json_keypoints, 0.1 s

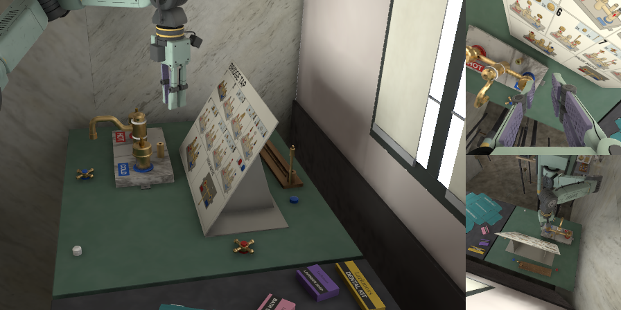R 659 71 980, 0 0 -100, 47 -88 0, 27. Base. Camera 503 -1125 1456, 22 86 -46, 97 -24 2
{"arm": {"points": [659.8, 71.0, 1099.6, 648.2, 92.2, 979.7, 670.4, 50.3, 979.5]}, "base": [0.0, 0.0, 0.000]}

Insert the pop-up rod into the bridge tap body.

{"arm": {"points": [702.9, 58.0, 1131.9, 691.8, 79.2, 1011.9, 714.1, 37.3, 1011.9]}, "base": [0.1, 0.0, 0.000]}
